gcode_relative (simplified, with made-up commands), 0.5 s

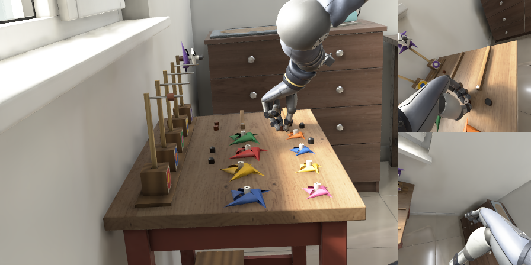R 544 -226 419, 0 0 -100, 100 0 0, 96, tips 15 -12 123, 21 106 124, 4 106 125, -13 107 122, -28 104 102. L 460 156 15, 0 0 -100, -99 15 0, 6, tips 15 -36 125, 23 -58 125, 7 -56 126, -10 -40 63, -21 -39 57. Base. Camera -214 1243 393, 64 -71 -29, -76 -65 -8

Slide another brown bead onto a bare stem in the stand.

T2 G91 G1 X-0.6 Y3.7 Z21.4 A3.8 B-3.8 C-1.0 S0.0
T2 M100 (ring) 0.1 -0.4 -1.0
T2 M100 (little) -0.5 -1.2 -2.1
